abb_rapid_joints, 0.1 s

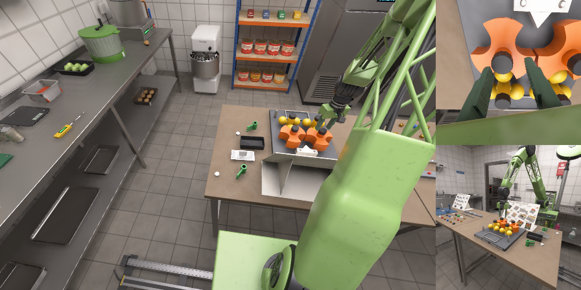R joints 19 36 117 0 28 145, 718 -228 140, 0 0 -100, -27 96 0, 50. Torso joints 715. Base. Camera 16 205 772, 64 9 -77, 13 -99 0
MoveAbsJ [19.1,35.8,116.5,0.2,27.6,144.8], vmax, fine, tool0;
g_MoveTo 49.9;
Set_torso [715.3];
Set_base [0.0,0.0,0.0];

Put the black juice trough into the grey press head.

MoveAbsJ [16.0,34.0,118.2,0.0,27.8,138.9], vmax, fine, tool0;
Set_base [0.1,0.0,0.0];
